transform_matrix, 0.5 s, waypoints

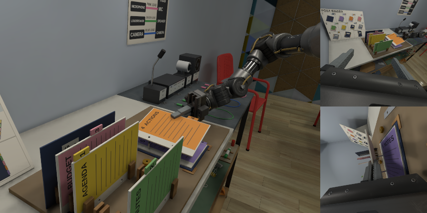R 503 -280 92, 67 70 -23, -8 -24 -97, 4. L 357 377 308, 62 -70 -37, -77 -64 -7, 110. Base. Camera 448 435 419, 14 -91 -38, -98 -19 9
right matrix: 0.735 -0.079 0.673 0.503 -0.669 -0.239 0.703 -0.280 0.106 -0.968 -0.229 0.092; gripper: 0.004
left matrix: 0.189 -0.765 0.615 0.357 -0.320 -0.640 -0.698 0.377 0.928 -0.065 -0.366 0.308; gripper: 0.110
base: 0.000 0.000 0.000

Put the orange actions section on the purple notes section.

right matrix: 0.741 -0.070 0.668 0.502 -0.663 -0.235 0.711 -0.280 0.107 -0.969 -0.220 0.079; gripper: 0.000
left matrix: 0.189 -0.765 0.616 0.357 -0.320 -0.641 -0.698 0.377 0.928 -0.065 -0.366 0.308
